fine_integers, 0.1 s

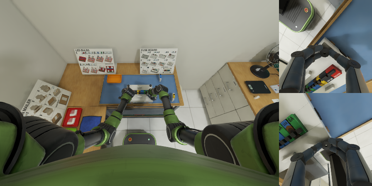R 516 -121 93, -1 -2 -100, -42 -91 2, 15, tips 0 -16 145, 12 15 146, -12 16 146. L 513 123 92, -1 -1 -100, 80 60 -2, 15, tips 0 16 144, 12 -15 146, -12 -16 146. Base. Head 0 63. Camera 98 1 1027, 45 0 -89, 0 -100 0
51588,-12127,9332,30500,-6794,-23,1511,0,-1649,14468,1152,1548,14598,-1151,1595,14556,51289,12321,9210,-13969,-28055,249,1506,0,1634,14441,1151,-1532,14555,-1151,-1632,14615,0,0,0,6,10984

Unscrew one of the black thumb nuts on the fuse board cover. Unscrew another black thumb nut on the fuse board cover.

51477,-12129,9502,31216,3609,3,27,0,-235,13899,1152,652,14300,-1152,807,14262,51305,12413,9445,-3990,-31138,-19,0,0,186,13890,1151,-584,14207,-1152,-335,14114,-16,-3,-4,17,10975
